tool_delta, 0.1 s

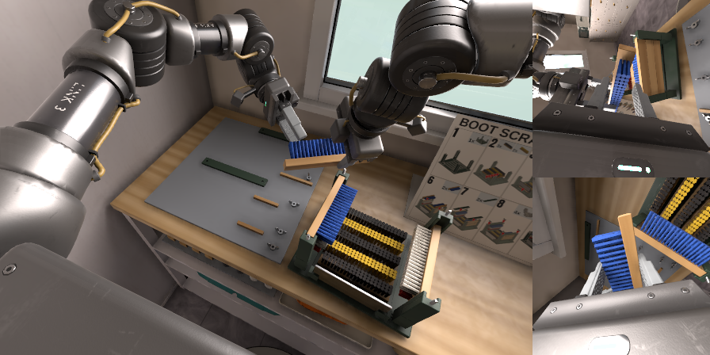R 159 371 399, -5 91 41, 12 42 -90, 55. L 69 361 425, 45 40 -80, -6 90 42, 41. Base. Camera 630, 0 76 65, 100 0 0

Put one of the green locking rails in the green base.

R511516497496500493490 L509516466492502506505 B500500500
